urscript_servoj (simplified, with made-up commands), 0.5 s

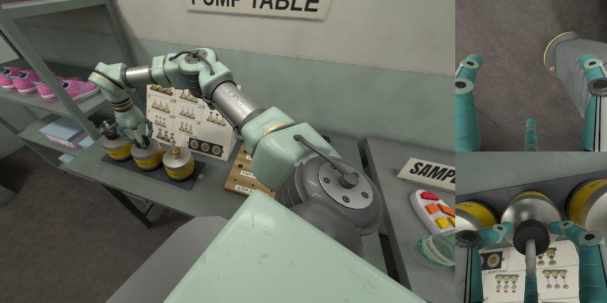R joints 97 24 -108 62 -107 96 -155, 630 -204 112, 0 0 -100, 95 -32 0, 59, tips 0 -38 146, 33 19 146, -32 18 146. L joints 98 84 -82 135 -122 125 -63, 301 384 188, 0 0 -100, 33 -95 0, 142, tips 0 82 147, 71 -41 147, -71 -41 147. Torso joints 445. Base. Head -50 48. Camera 77 -59 566, 43 -52 -74, -77 -64 0
right: servoj([1.6942, 0.4214, -1.8769, 1.0748, -1.8608, 1.6763, -2.7065])
right: rq_move(149)
right: set_thumb([0.000, -0.038, 0.146])
right: set_index([0.033, 0.019, 0.146])
right: set_middle([-0.032, 0.018, 0.146])
left: servoj([1.7046, 1.4738, -1.4324, 2.3526, -2.1352, 2.1830, -1.1067])
left: rq_move(0)
left: set_thumb([0.000, 0.082, 0.147])
left: set_index([0.071, -0.041, 0.147])
left: set_middle([-0.071, -0.041, 0.147])
set_torso([0.445])
set_base([0.000, 0.000, 0.0000])
set_head([-0.8770, 0.8361])

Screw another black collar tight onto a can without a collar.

right: servoj([1.6904, 0.4176, -1.8749, 1.0693, -1.8635, 1.6782, -2.6630])
right: rq_move(164)
right: set_thumb([0.000, -0.034, 0.146])
right: set_index([0.029, 0.017, 0.146])
right: set_middle([-0.029, 0.016, 0.146])
set_base([0.000, 0.000, 0.0001])
